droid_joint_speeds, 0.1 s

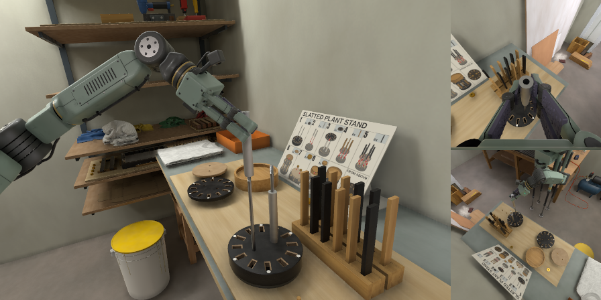R joints -77 107 65 84 53 69 24, 798 156 1156, 59 -49 -64, -63 -78 1, 19. Torso joints 610. Base. Camera 631 -311 1272, 24 92 -31, 96 -28 -9

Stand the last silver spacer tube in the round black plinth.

[-0.09, -0.19, 0.12, 0.28, 0.13, -0.20, 0.00, 1.00, 0.000, 0.000, 0.000, 0.00]
